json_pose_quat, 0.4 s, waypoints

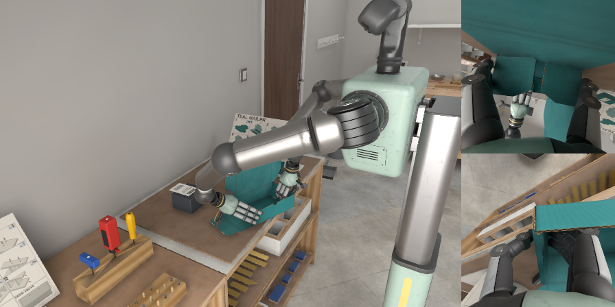R 416 -148 861, 10 -4 -99, 34 94 0, 17, tips 0 -11 143, 23 24 146, 0 24 146, -23 23 145. L 522 46 864, -31 -72 -61, 94 -32 -10, 126, tips 0 82 142, 23 -78 145, 0 -83 143, -23 -94 136. Base. Camera -132 1039 1654, 54 -74 -40, -82 -58 -3
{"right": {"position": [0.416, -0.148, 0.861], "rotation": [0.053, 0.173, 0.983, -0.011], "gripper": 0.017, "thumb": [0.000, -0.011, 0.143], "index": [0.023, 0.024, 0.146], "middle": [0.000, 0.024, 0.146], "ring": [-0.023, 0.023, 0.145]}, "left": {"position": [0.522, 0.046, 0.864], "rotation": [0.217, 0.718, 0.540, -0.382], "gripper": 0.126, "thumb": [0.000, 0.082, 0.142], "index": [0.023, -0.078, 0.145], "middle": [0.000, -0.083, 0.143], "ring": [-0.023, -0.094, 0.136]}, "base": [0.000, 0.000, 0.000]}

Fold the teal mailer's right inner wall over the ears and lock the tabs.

{"right": {"position": [0.418, -0.146, 0.862], "rotation": [0.055, 0.171, 0.984, -0.010], "gripper": 0.000, "thumb": [0.000, 0.001, 0.138], "index": [0.023, 0.020, 0.145], "middle": [0.000, 0.018, 0.145], "ring": [-0.023, 0.017, 0.144]}, "left": {"position": [0.522, 0.045, 0.864], "rotation": [0.218, 0.717, 0.541, -0.381], "thumb": [0.000, 0.080, 0.143], "index": [0.023, -0.077, 0.146], "middle": [0.000, -0.076, 0.146]}, "base": [0.000, 0.000, -0.001]}
